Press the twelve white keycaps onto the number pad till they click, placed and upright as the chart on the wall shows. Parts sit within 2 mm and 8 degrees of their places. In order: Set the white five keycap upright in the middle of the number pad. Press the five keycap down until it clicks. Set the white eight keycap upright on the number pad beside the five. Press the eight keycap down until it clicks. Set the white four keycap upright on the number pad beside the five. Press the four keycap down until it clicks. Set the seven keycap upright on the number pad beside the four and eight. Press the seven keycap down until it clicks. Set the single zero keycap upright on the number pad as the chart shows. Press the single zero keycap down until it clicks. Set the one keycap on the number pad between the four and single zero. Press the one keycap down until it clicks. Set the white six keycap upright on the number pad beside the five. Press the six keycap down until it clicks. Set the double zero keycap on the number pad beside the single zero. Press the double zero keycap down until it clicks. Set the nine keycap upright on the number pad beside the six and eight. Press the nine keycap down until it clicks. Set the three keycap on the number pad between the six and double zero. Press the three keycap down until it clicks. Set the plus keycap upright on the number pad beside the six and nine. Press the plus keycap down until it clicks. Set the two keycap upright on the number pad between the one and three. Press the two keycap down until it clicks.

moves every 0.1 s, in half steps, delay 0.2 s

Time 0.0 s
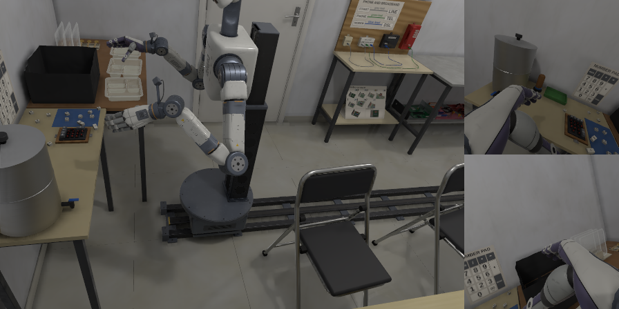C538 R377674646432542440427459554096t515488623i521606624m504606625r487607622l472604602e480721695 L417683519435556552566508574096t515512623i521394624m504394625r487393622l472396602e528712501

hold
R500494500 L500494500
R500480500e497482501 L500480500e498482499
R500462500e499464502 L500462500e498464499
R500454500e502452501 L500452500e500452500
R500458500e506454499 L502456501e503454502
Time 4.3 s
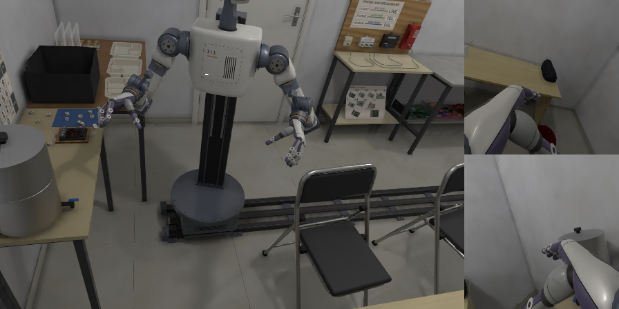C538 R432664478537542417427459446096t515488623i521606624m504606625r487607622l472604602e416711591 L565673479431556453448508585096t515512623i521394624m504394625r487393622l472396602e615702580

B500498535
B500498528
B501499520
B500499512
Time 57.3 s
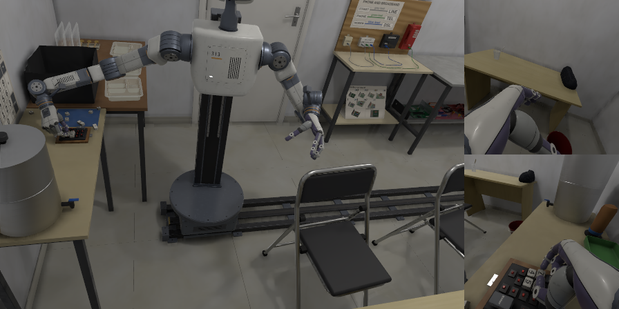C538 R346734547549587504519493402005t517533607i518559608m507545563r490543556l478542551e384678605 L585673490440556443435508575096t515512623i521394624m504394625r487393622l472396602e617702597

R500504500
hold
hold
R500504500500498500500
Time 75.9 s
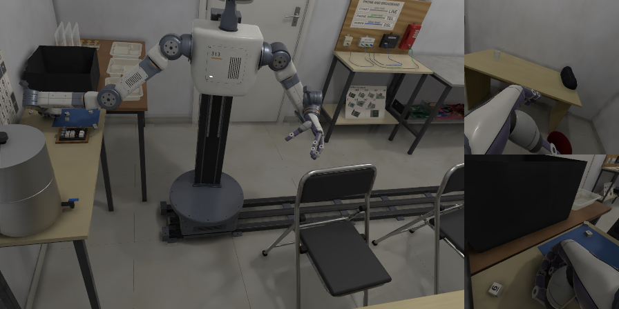C538 R306741590457586526562507578004t518532607i518559608m507544570r491540562l479540556e393690564 L585673489440556443435508575096t515512623i521394624m504394625r487393622l472396602e617702597

hold
Rm500500497r500501497l500501498
hold
R500494500500498500500
R503486499500492500500m500501498r500501499l500501499
R510474495500476500500
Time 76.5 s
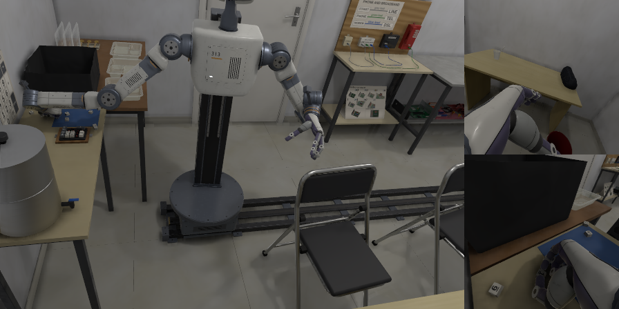C538 R306741590457586526562507578004t518533607i518559608m507544565r490540557l478541552e393690564 L585673489440556443435508575096t515512623i521394624m504394625r487393622l472396602e617702597

R519468489501456498500
R528466483501436498500r500502499
R535470480501422498500
R538478479502414501500
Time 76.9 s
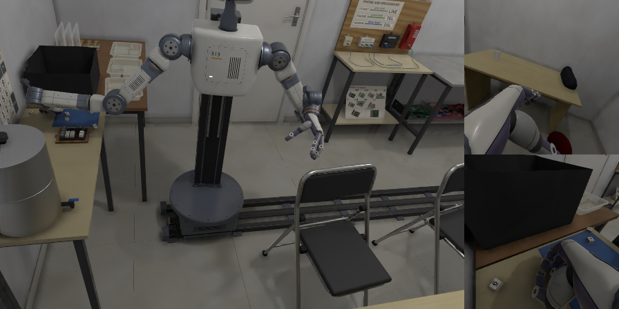C538 R308737588454587519549507587004t518533607i518559608m507545563r490541557l478542551e400697563 L584673489440556443435508575096t515512623i521394624m504394625r487393622l472396602e617702597

R536482478502412501500e595560562
R533484479502412501500e582546575
R531486478502412501500e569534584
R531490478502414501500e558524591
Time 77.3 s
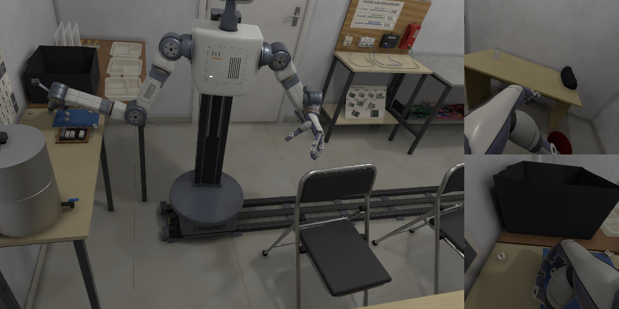C538 R315732583451587493496506600004t518532607i518559608m507545563r490543556l478542551e420711571 L585673489440556443435508575096t515512623i521394624m504394625r487393622l472396602e617702597

R530492476502414501500e545512599
R530492476502412501500e532502607
R530492476500412500500e520490611
R530494476500412500500e508480613
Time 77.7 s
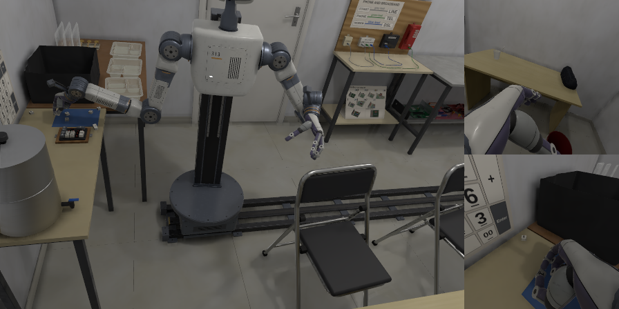C538 R321730578460587471448504585004t518532607i518559608m507545563r490543556l478542551e431716588 L585673489440556443435508575096t515512623i521394624m504394625r487393622l472396602e617702597

R528494475499414502500e495468609
R528496473499412502500e483460603
R528498473497412501500e471454591
R526498472498412499500e459452574
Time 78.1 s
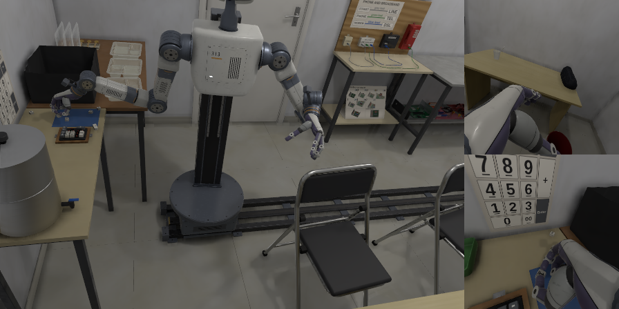C538 R328728572485587454406503535004t518533607i518559608m507545563r490543556l478542551e434713609 L585673489440556443435508575096t515512623i521394624m504394625r487393622l472396602e617702597

R527500470498414499500
R528498468499414502500
R528500468497414501500
R528500468498412499500
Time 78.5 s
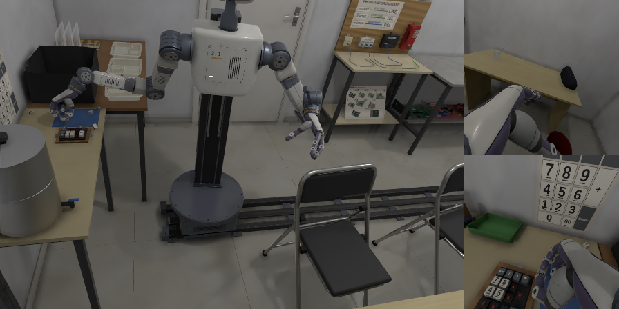C538 R335728566514587453403503476004t518533607i518559608m507545563r490543556l478542551e427704624 L585673489440556443435508575096t515512623i521394624m504394625r487393622l472396602e617702597

R529500466498412499500
R529502466500414500500
R530504465499414502500
R532504466497412501500
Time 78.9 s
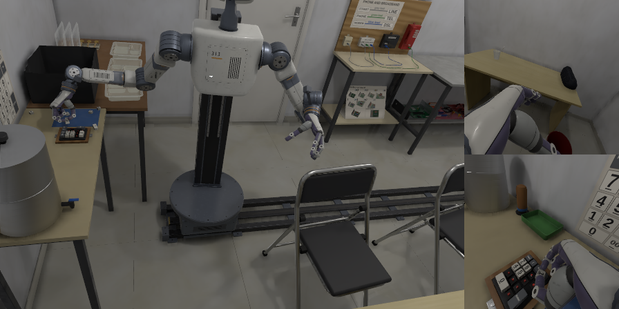C538 R342728561537587468432502426004t518533607i518559608m507545563r490543556l478542551e414696626 L585673489440556443435508575096t515512623i521394624m504394625r487393622l472396602e617702597

R533506464498412499500
R533508464498414499500
R535512465500418500500
R530516472500428500500
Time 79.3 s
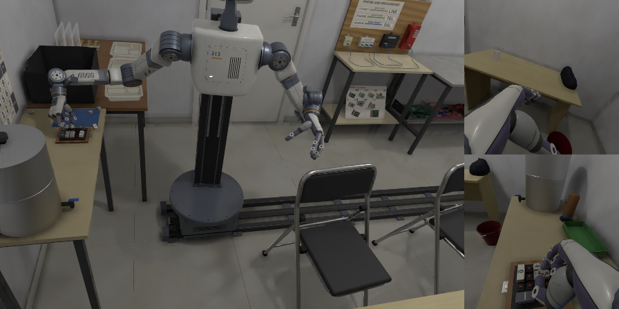C538 R349729555548587493485500401004t518533607i518559608m507545563r490543556l478542551e399689618 L585673489440556443435508575096t515512623i521394624m504394625r487393622l472396602e617702597

R523518479500446500500
R512512489498470499500
hold
R500500500500498500500
